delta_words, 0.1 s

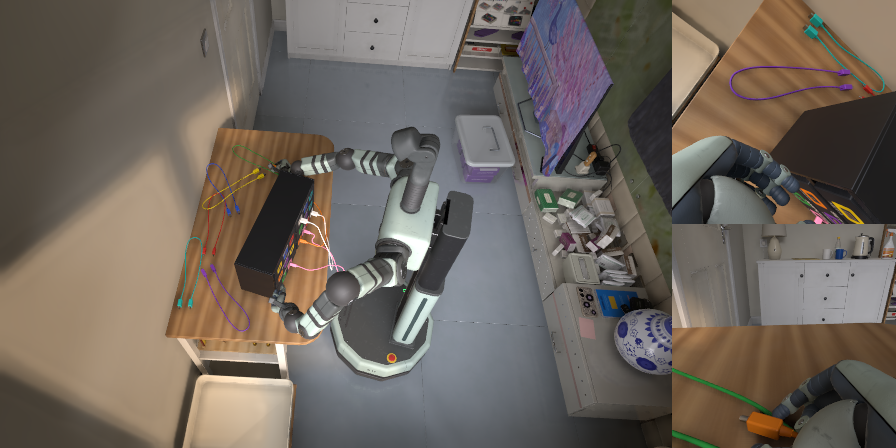R -201 1646 1396, -67 66 35, 46 -1 89, 13, tips 13 22 104, 13 57 105, 6 37 62, -8 34 56. L -116 1439 667, -3 19 98, 49 -86 18, 24, tips 12 -21 104, 18 -58 106, 3 -57 105, -10 -58 102. Base. Camera 1658, 5 83 55, 100 -5 0

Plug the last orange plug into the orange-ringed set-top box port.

R down 3 tipaway 0 close 1t500502500i500500500m500500500r500501500 L left 1 tipaway 0 close 1t500500500i500500500m500500500r500500500 B500500500
